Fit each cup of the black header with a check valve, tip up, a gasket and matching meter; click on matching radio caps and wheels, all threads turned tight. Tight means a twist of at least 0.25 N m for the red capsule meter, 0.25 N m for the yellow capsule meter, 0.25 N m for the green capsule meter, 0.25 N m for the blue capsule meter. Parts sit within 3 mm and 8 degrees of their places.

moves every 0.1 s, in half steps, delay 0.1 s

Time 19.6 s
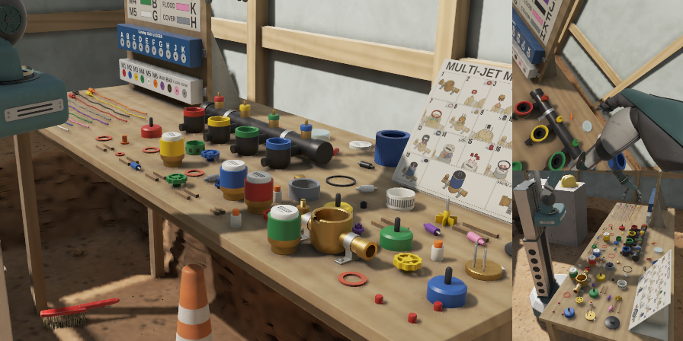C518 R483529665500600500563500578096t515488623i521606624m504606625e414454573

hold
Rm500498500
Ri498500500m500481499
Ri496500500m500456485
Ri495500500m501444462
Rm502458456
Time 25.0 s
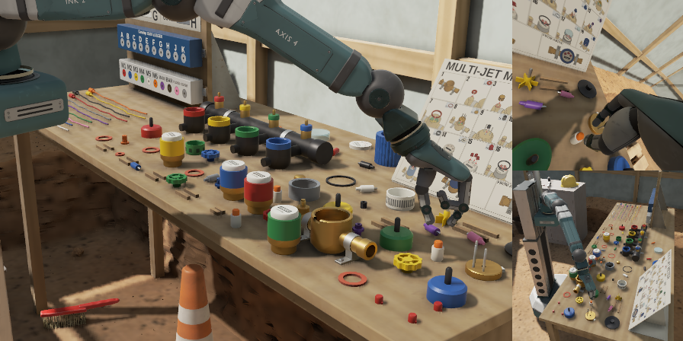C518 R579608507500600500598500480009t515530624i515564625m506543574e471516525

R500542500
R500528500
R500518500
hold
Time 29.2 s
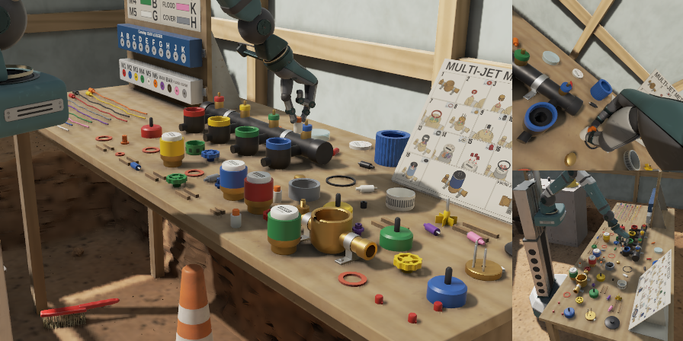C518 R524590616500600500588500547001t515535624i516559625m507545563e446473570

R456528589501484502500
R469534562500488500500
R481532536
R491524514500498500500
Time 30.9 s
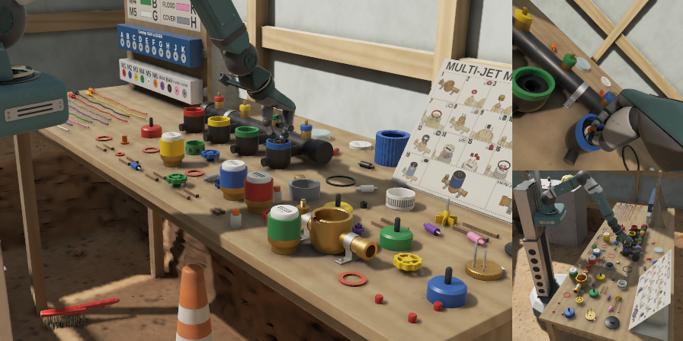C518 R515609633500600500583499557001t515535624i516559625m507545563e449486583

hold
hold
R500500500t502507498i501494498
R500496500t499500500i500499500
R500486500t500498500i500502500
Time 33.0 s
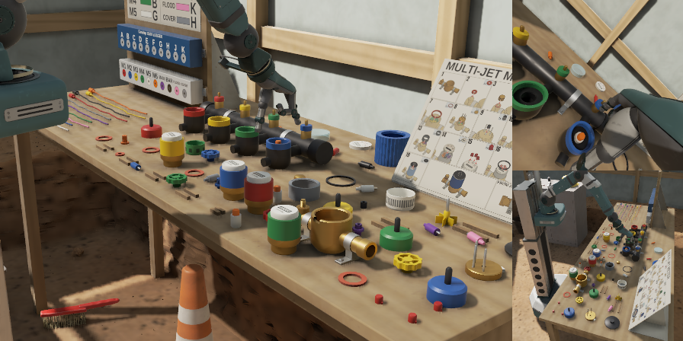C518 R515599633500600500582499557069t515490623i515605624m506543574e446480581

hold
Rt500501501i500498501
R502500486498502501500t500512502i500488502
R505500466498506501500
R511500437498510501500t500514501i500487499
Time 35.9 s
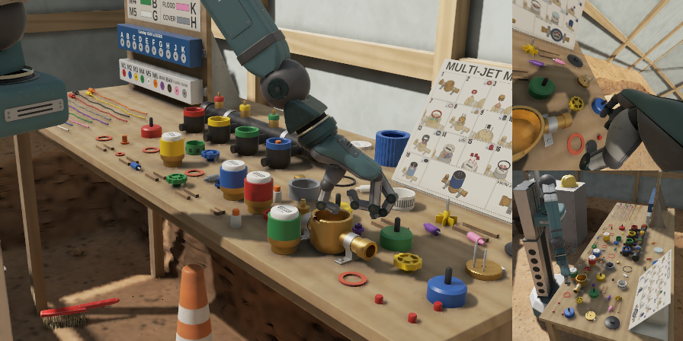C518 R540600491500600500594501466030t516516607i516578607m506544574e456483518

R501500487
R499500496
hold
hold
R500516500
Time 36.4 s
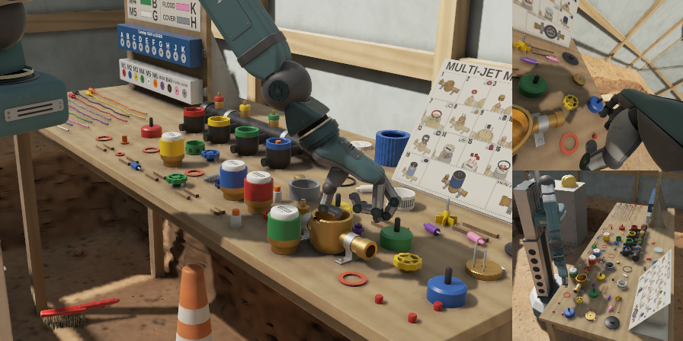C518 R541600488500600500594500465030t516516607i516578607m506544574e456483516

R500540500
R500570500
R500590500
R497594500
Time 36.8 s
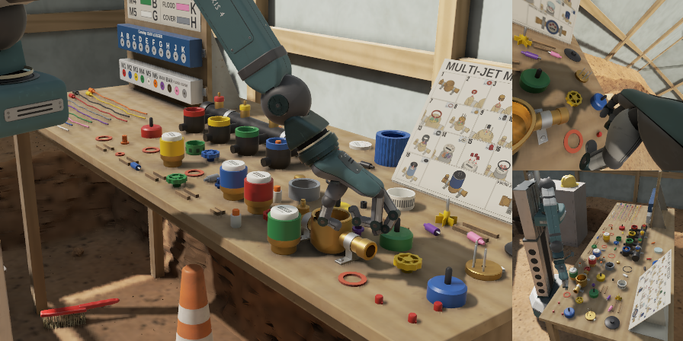C518 R541608488500600500594500465030t516516607i516578607m506544574e459488515

R499578498
R500556500
R500536500
R498520501
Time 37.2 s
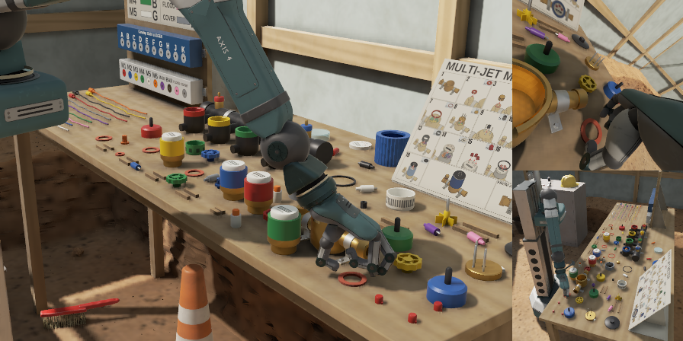C518 R540624488500600500594500465030t516516607i516578607m506544574e464500513

hold
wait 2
Rt501501499i500499500
Rt501505499i500495500
Rt501506499
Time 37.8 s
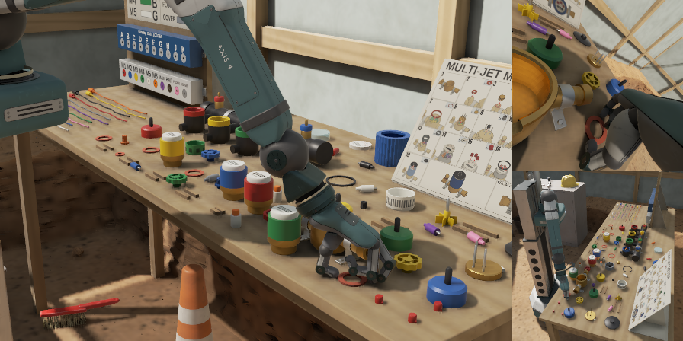C518 R540627488500600500594500465029t516517607i516578607m506544574e464502513

R500502500i501495500
Rt500499500i500499500
Rt500501500i500498500m500500498
Rt500502499i500497499m500500497
R500494500t500503499m500500497
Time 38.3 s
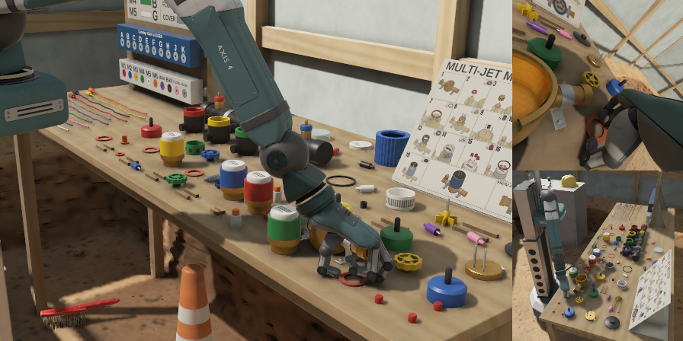C518 R541627488500600500594500465025t516519606i516575607m506544573e464502513

R500480500500500503500i500497500m500500497
R500456500t500503500m500500497
R500430500i500496499m500500497
R500406510500498500500m500500497
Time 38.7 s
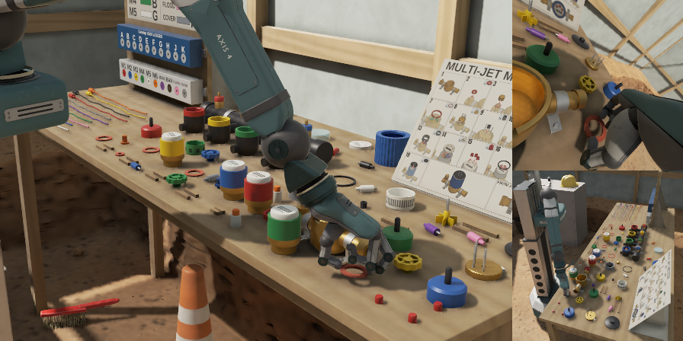C518 R540621488499600500594501465024t516520606i516574608m506544569e463499513

R498388524500496500500
R493394555500492500500m500500497
R484418588500486500500
R480452616501480502500
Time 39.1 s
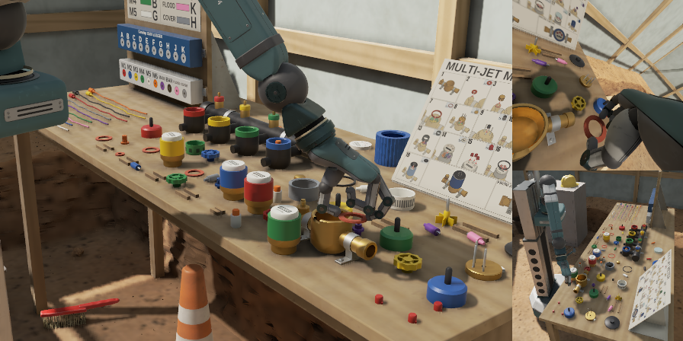C518 R539600495500600500595500469024t516520607i516574607m506544566e456483518

R478478630501478502500
R479496634501476502500
R478500637501476502500
R478502637501474502500
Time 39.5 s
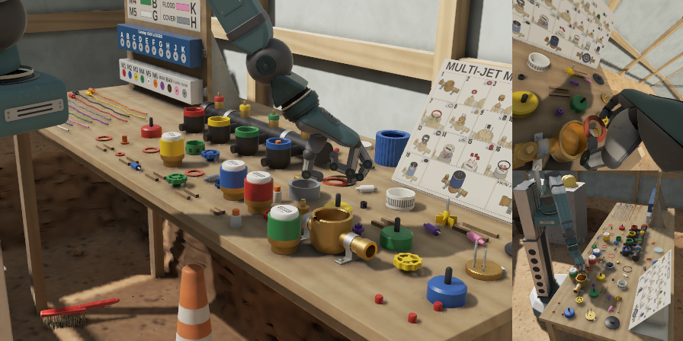C518 R535596521499600499599501484024t516520607i516574607m506544565e452474529

R478500640500474500500
R476500638500474500500
R478500640500474500500t500504499m500501499
R476500638501474502500
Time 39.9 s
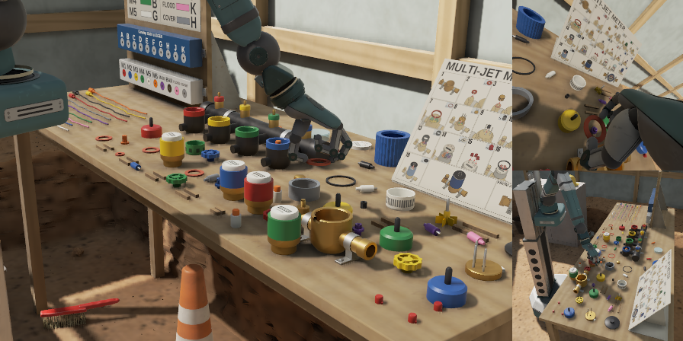C518 R530595548500600499600500503024t516520607i516574607m506544565e451471541

R475502639501474502500
R476500638500474500500
R476500638502472499500
R475500639500472500500
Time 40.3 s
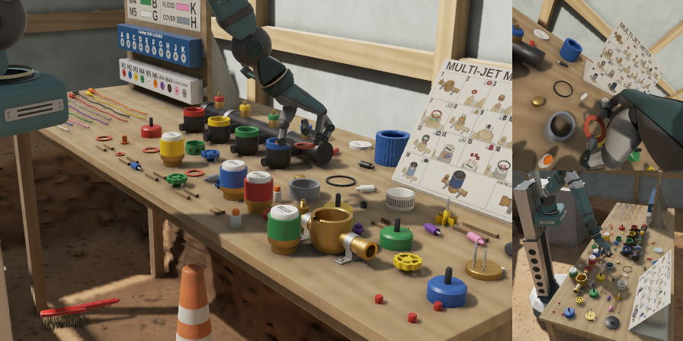C518 R526596572499600499598501520024t516520607i516574607m506545564e449470553

R475500639501474502500
R475500639501474502500
R476500638502474499500
R475504636502476499500
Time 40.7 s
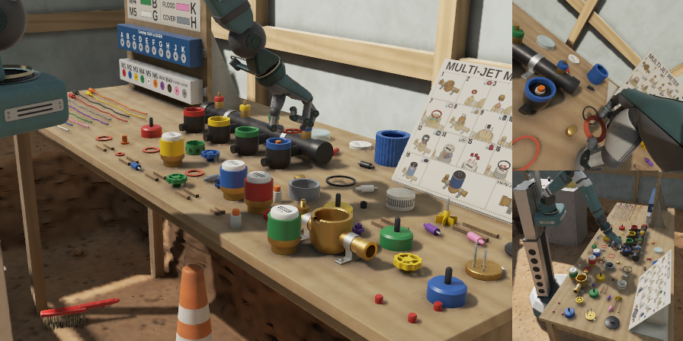C518 R521596599499600499592501538024t516520607i516574607m506545564e447472565

R475512636502476499500
R477526618500480500500
R483544589500486500500
R487548554502492499500
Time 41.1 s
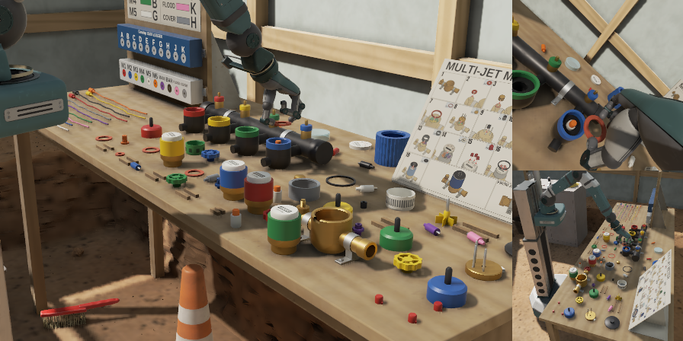C518 R516599627499600499584501554024t516520607i516574607m506545564e446478577

R493542527502496499500
R497526510
hold
R498502501
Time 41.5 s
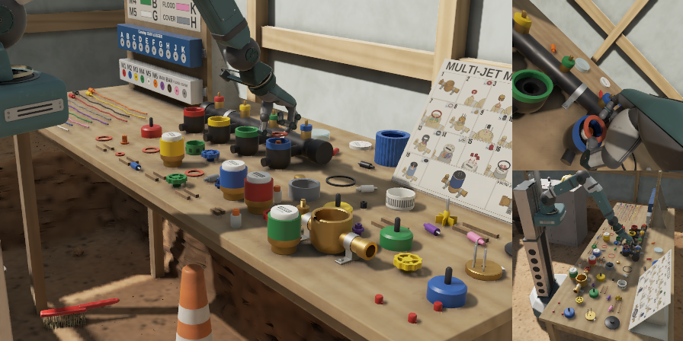C518 R515607633499600499582501557024t516520607i516574607m506545564e449485582

hold
hold
R502506499
R503516498
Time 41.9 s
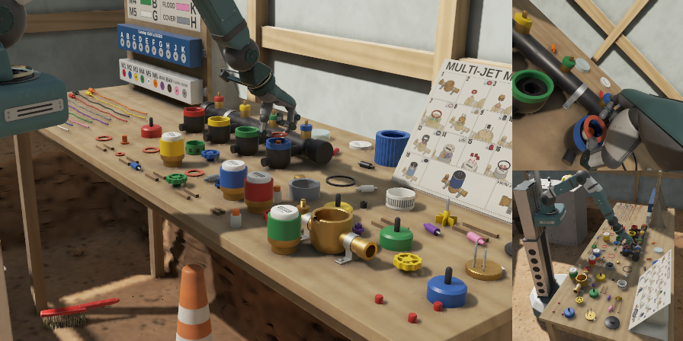C518 R515607633500600500582501557024t516520607i516574607m506545564e449485583

R505520496
R503516498
R502508499502502499500
R500504500
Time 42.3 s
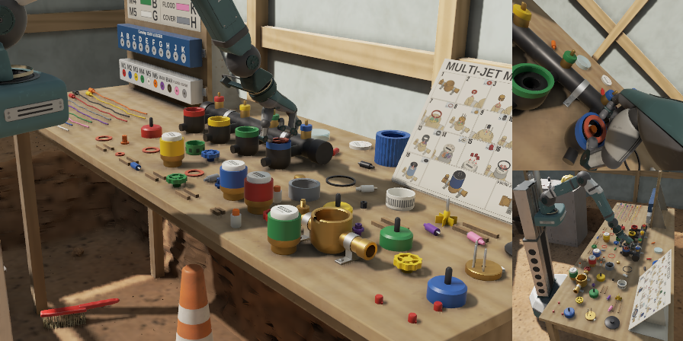C518 R516610632500600500583500557024t516520607i516574607m506545564e450487583

R500502500500500500500
hold
Rt501504499
Rt500502500i500498500
R500500500t500499500i500501500
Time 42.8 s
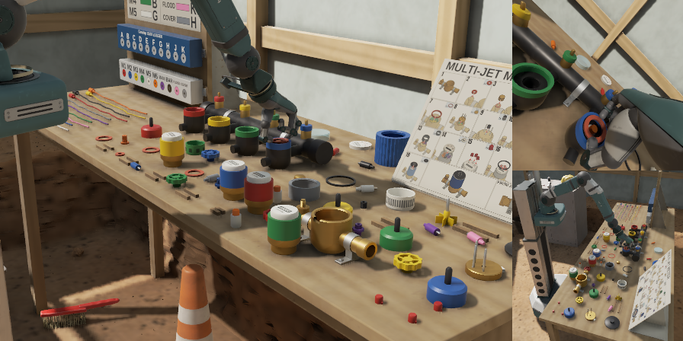C518 R516611632500600500583500556025t516520607i516574607m506545564e450488583

R500492500t499498500i500503500
R500480500t498496500i500504500
R499458498t499496500m500499502
R498436497m500499505
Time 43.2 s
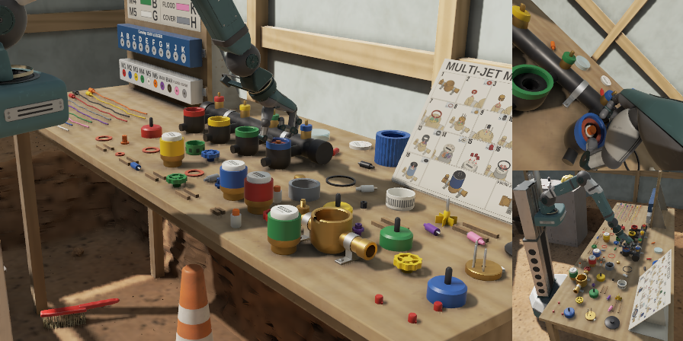C518 R516609632500600500583500556028t516518607i516576607m506545564e450486583

R490420480500502500500t501499500m500499507
R479414454500506500500m500500506
R465434424500508500500m500500505
R453472401500512500500
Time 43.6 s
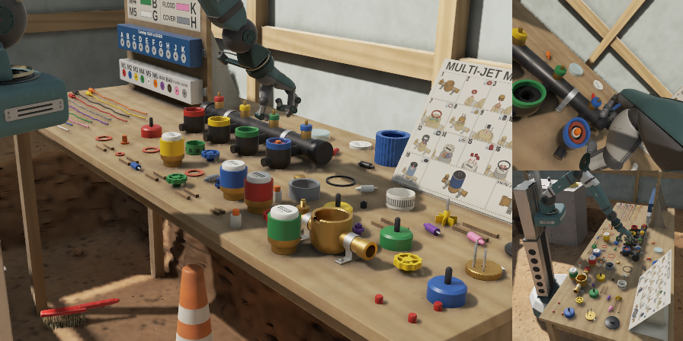C518 R514594628500600500584500555030t516516607i516578607m506543571e443475577

R447508390498514501500m500500502
R448524387498516501500
R447528385498516501500
R447530385498518501500
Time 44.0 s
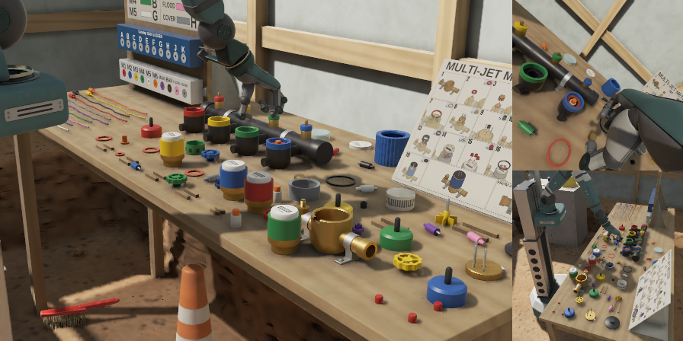C518 R503592607500600501588499547030t516516607i516578607m506543574e438465568

R451528395498516501500
R460524411498516501500
R471516432498512501500
R482512454498508501500
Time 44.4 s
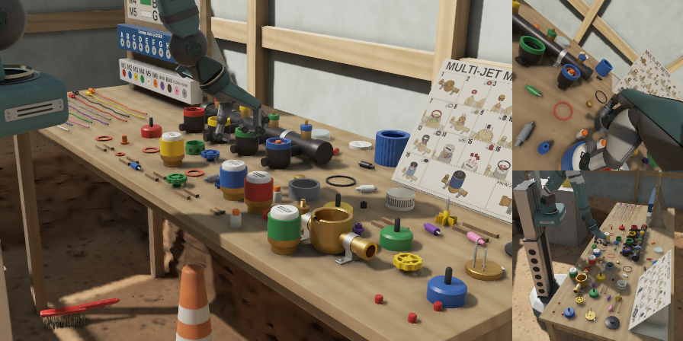C518 R493598587500600500593500536030t516516607i516578607m506543574e439463561

R490506473
R496504488500502500500
hold
hold
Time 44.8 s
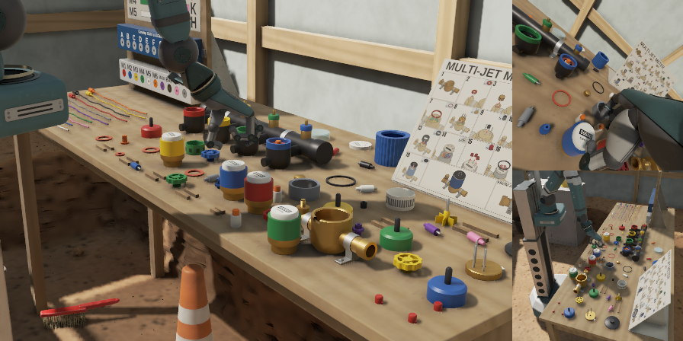C518 R490599580500600500595500533030t516516607i516578607m506543574e439463559

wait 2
Ri500501501
Rt501498505i499504507
Rt502491513i498513515
Rt500481516i499522515
Rt499476511i500519509
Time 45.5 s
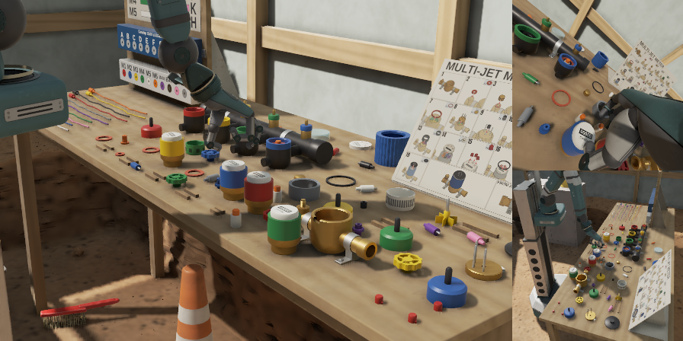C518 R490600580500600500595500532036t517513613i515584616m506543574e439463559

Rt498482504
Ri501505500
Rt499497499
hold
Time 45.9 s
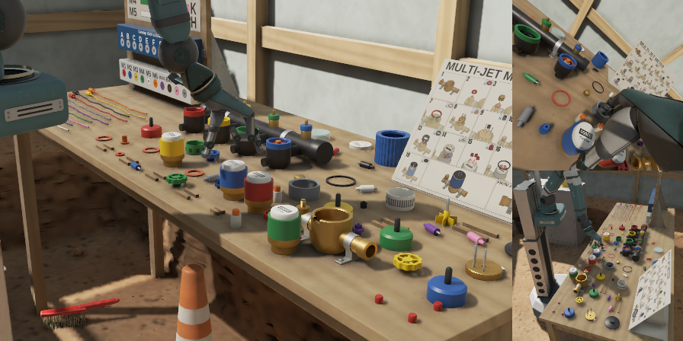C518 R490600580500600500595500532070t516489623i515604624m506543574e439463559

Ri500501500
R500502500t500511501i500488501
R500510500t500517501i500489501
R500520500i500487501
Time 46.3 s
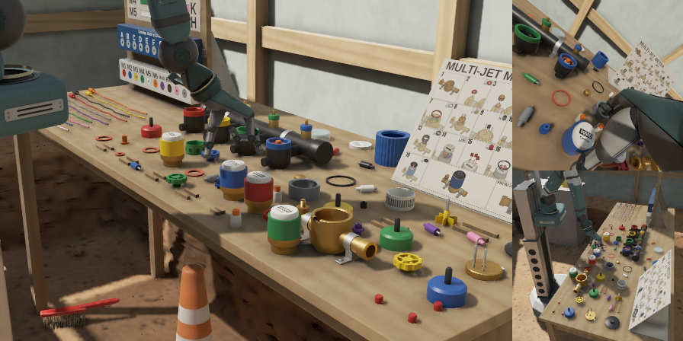C518 R490600580500600500595500532068t515490623i516603625m506543574e439463559

R500526500t500504501i500497501
R502526499t500507501i500490501m500500497
R500526500t500501500i500496500m500500501
R500524500m500500501
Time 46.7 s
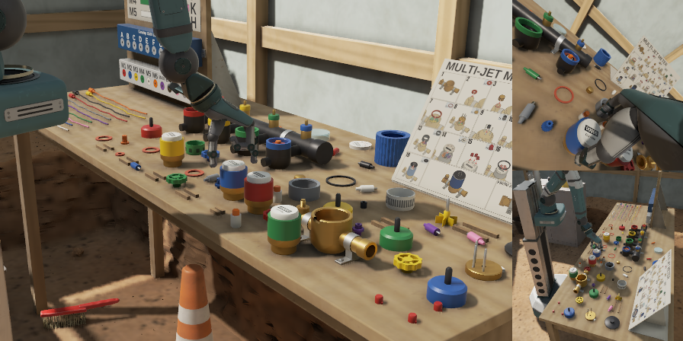C518 R490605580500600500595500532045t515505625i516588626m506544573e443466560

R500520500
R500516500
R500510500
hold
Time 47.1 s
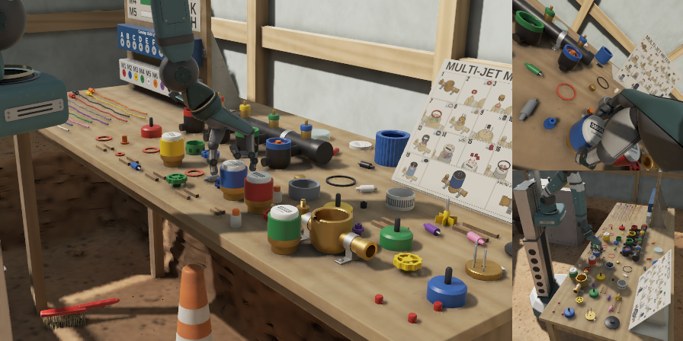C518 R490609580500600500595500532046t516505624i516588626m506543574e447470561

hold
Rt500501500
Rt500504500i500496500
hold
Rt500504500i500496500
Rt500504500i500496500
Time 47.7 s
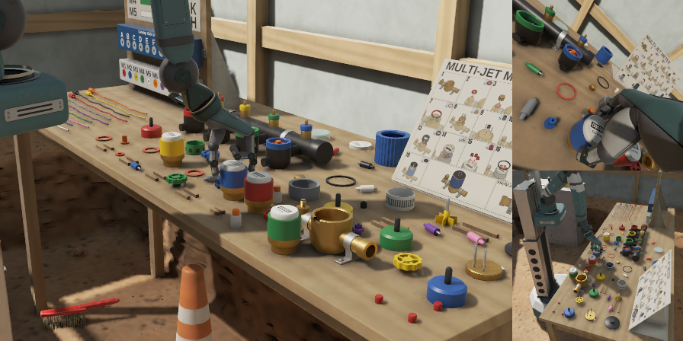C518 R490609580500600500595500532040t516508624i516584626m506543574e447470561

Rt500504500i500496500
Rt499504500i499495500
Rt499504500i499495500
Rt500502500i500497500
Rt501510499i501490499m500500497
Rt501518498i502482497
R500492500t501519497i502481496m500500497
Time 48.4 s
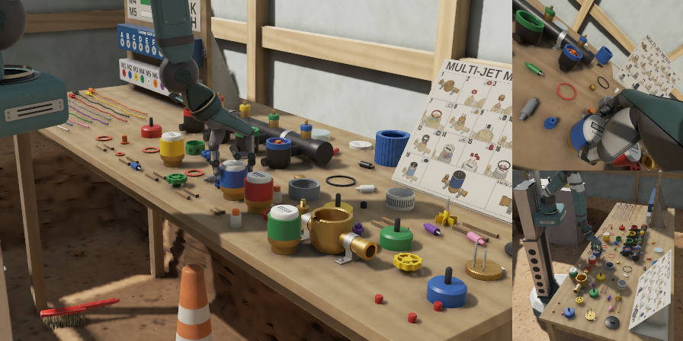C518 R490609580500600500595500532035t515512624i515580626m506544574e447470561

R500480500t501521497i502479496m500500497
R500458500m500500497
R502438499m500500497
R504412505m500500497
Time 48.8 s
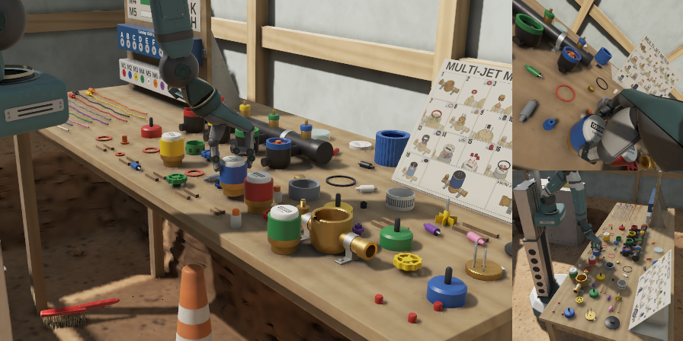C518 R490605580500600500595500532034t515513624i515579625m506544570e444467560

R507396513500498500500
R517398537500492500500m500500497
R530420565500488500500
R543454590500484500500m500500497
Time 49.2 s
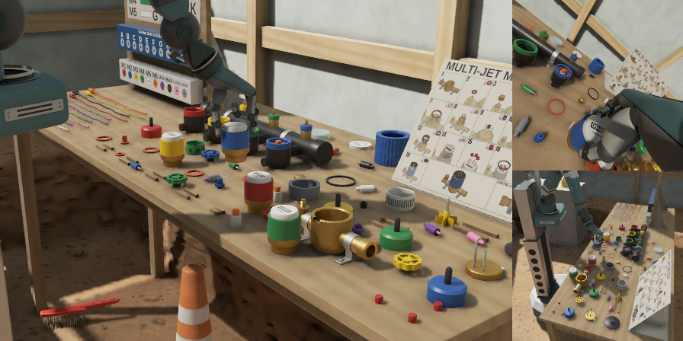C518 R491589582500600500594500533034t515512624i515579625m506544567e429455556

R549486602500482500500
R550506607500482500500
R550514610500484500500m500501499
R547518609502486499500
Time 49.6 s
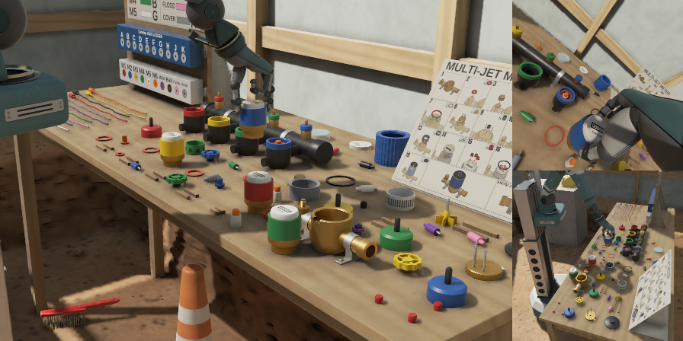C518 R500581600500600500590500544034t515513624i515579625m506544564e431458563

R548520611502488499500
R544522599502488499500
R535522583502490499500
R525522558502494499500
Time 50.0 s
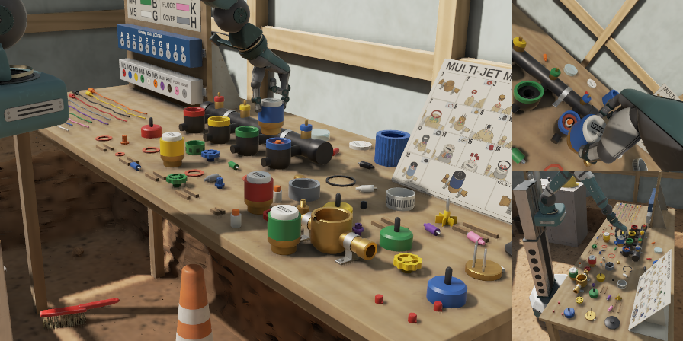C518 R512586624499600499584501554034t515513624i515579625m506545563e439468573

R515522534
R507516517
hold
R498500501
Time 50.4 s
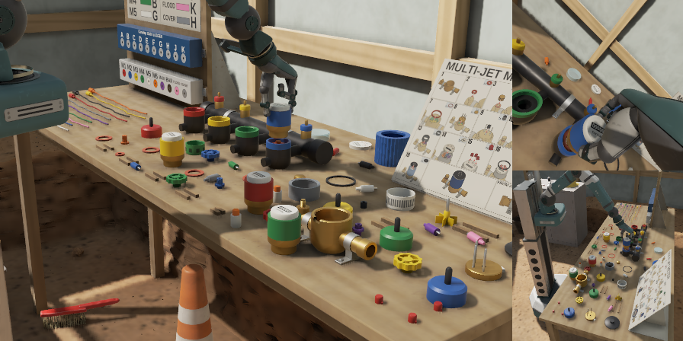C518 R515590632500600500583500556034t515513624i515579625m506545563e443475578

hold
hold
R498504501500498500500
R498516501
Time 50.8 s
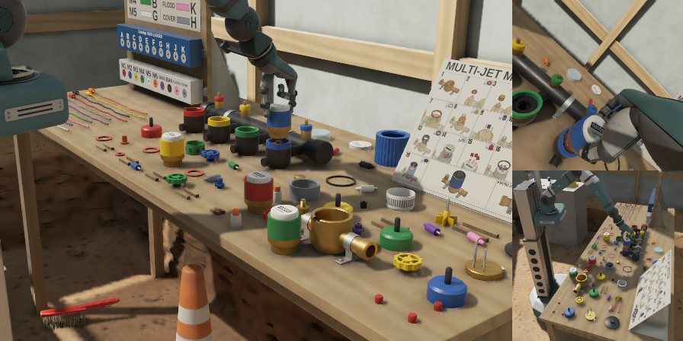C518 R515590633500600500583500556034t515513624i515579625m506545563e443475578

R498520501
R500518500
R500510500
R499504498
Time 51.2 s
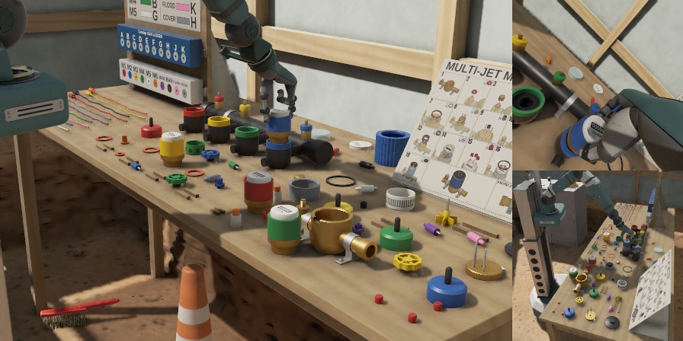C518 R515594633500600500582500557034t515513624i515579625m506545563e444477579

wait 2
Rt501515498i501486498
R496502498t500504500i500496500
R489500491t500499500i500501500
R481498484500500500500t500496500i500503500
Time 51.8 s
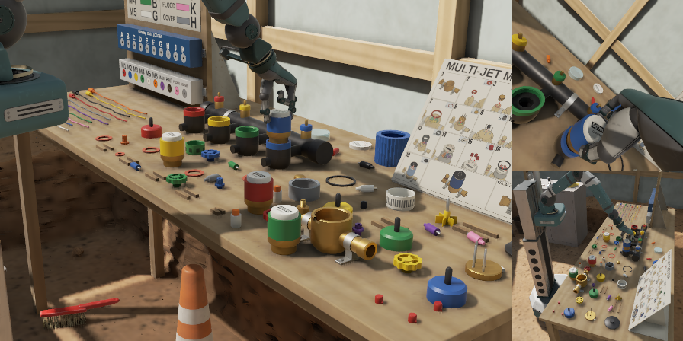C518 R515594633500600500582500557034t515513624i515579625m506545563e444477579

R488498469500502500500t500493500i500503500m500500501
R497498455500506500500t500492500i500502500m500499505
R494498447500508500500t500495500m500500506
R490500453500506500500i500494501m500500506
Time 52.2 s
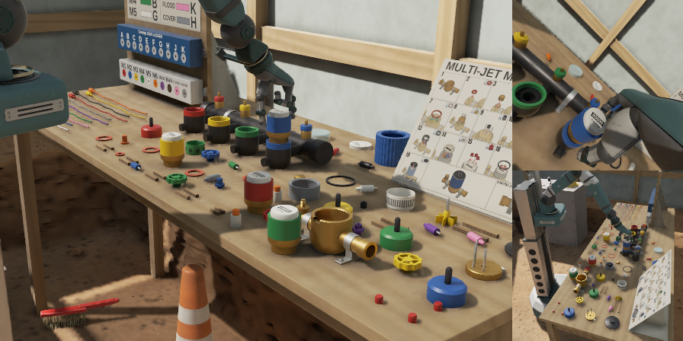C518 R514594628500600500583500555046t515507624i515593625m506544564e443474577

R516500488i501493501m500500506
R550500525i501492501m500499505
R574500548i501496500
R568500550i501500500m500500502
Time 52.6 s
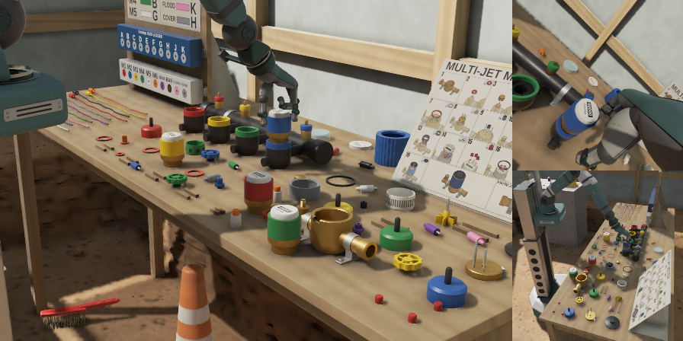C518 R517594625501600500585500553046t515505624i515588626m506544572e445475576

R524500530500498500500i500502500
R479498512500496500500
R458498513502494499500t505505501
R456500524502494499500t508504501
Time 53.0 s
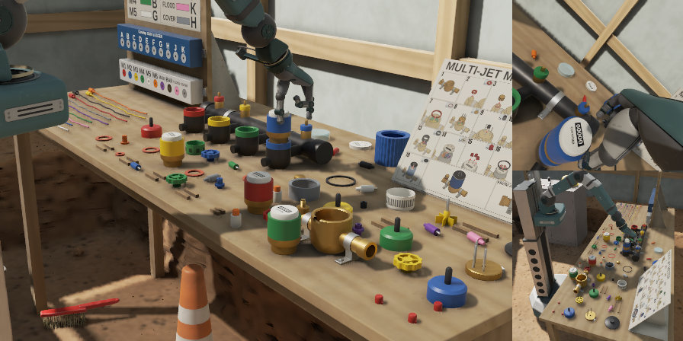C518 R523594631500600499584501554048t509502624i515588626m506544574e447480579

R470500537500492500500t509506501
R483500545500492500500t509508501
R501500549500494500500t507510501
R509500543502496499500t504511500
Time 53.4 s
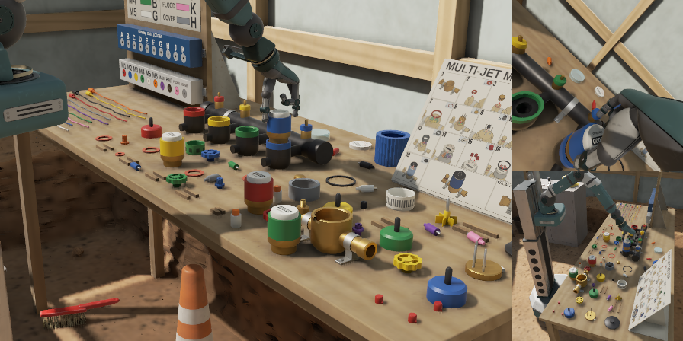C518 R516594638500600499581500559051t516500624i515588626m506544574e445479582

R483500510t500511500
R447500474500498500500t497509500
R425498451t496503500
R431498449t496496500
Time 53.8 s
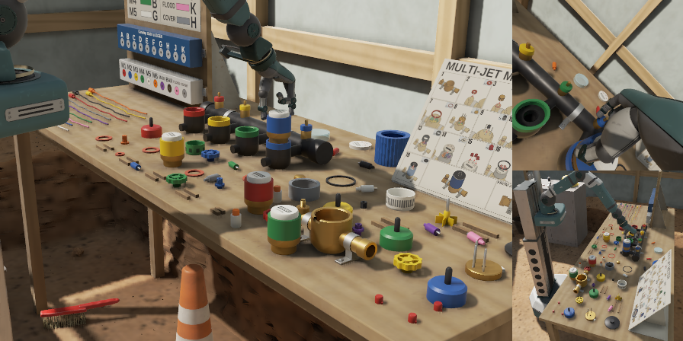C518 R513594640500600500579500561041t520510624i515588626m506544574e443478583

R475502469500502500500t497494500
R522502489500504500500t498495500
R543502488498508501500
R546502474500510503500t499499500i498498500
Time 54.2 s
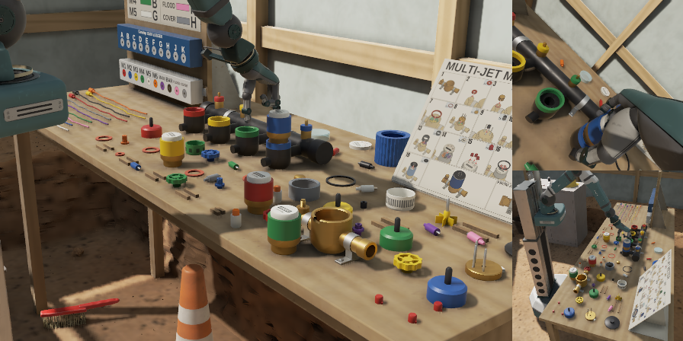C518 R506594634501600500580499560045t516506624i517589626m506544574e440474580

R534502458500510500500
R520502449500510500500i497494500
R500502446500508500500i498492500
R493502453498506501500i499490501
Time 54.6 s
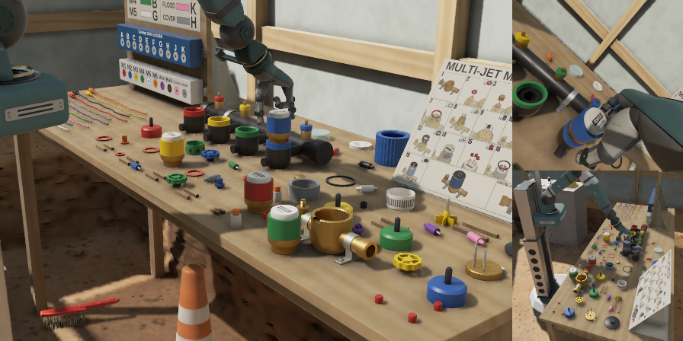C518 R513594628501600500583499555049t515505624i515595625m506544574e443474577

R518500487i501489501
R553500526i502490501
R574502548500500500500i501496500
R568502550i501503500
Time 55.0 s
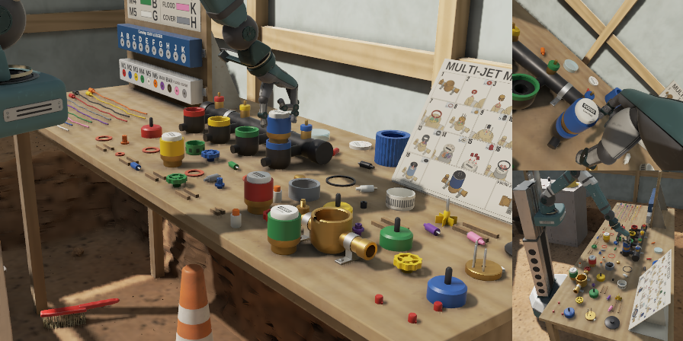C518 R517594625500600500585500553043t515505624i514584625m506544574e445476576

R524500530502498499500i501505500
R479498512502496499500
R458498513502494499500t505504501
R456498524500492500500t508504501i500501500
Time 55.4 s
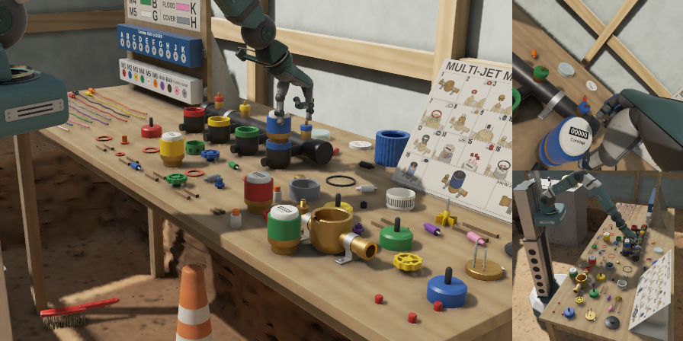C518 R523595631500600500584500554048t509503624i515587626m506544574e448481579

R470498537500492500500t509505501
R484500546500492500500t509507501
R499500560500492500500t507509501
R510500565500492500500t503510501
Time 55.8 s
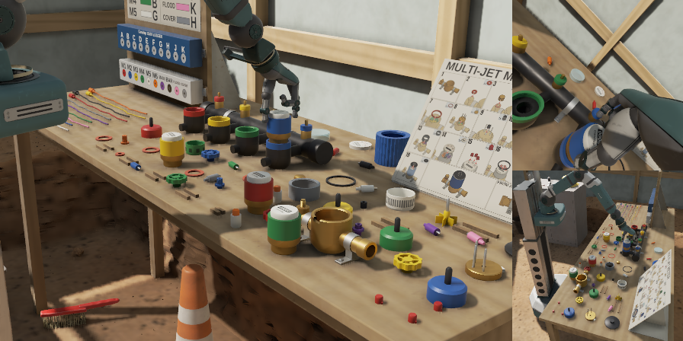C518 R516595638500600499581500559051t517500624i515588626m506544574e445480582

R508500546t500510500
Rt497504500
Rt496498500
R498498501t496496500
